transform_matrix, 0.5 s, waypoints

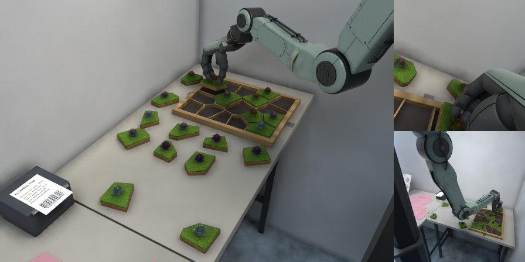R 666 102 75, -1 0 -100, 96 27 -1, 25, tips 20 34 149, 31 78 150, 8 78 150, -13 51 69. Base. Camera -337 622 671, 73 -33 -59, -40 -92 2
matrix: -0.269 0.963 -0.006 0.666 0.963 0.269 0.001 0.102 0.003 -0.006 -1.000 0.075; gripper: 0.025; thumb: 0.020 0.034 0.149; index: 0.031 0.078 0.150; middle: 0.008 0.078 0.150; ring: -0.013 0.051 0.069
base: 0.000 0.000 0.000

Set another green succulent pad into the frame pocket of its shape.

matrix: -0.269 0.963 -0.002 0.666 0.963 0.269 -0.001 0.102 0.000 -0.003 -1.000 0.067; gripper: 0.010; thumb: 0.020 0.040 0.148; index: 0.031 0.076 0.150; middle: 0.008 0.074 0.149; ring: -0.013 0.051 0.070
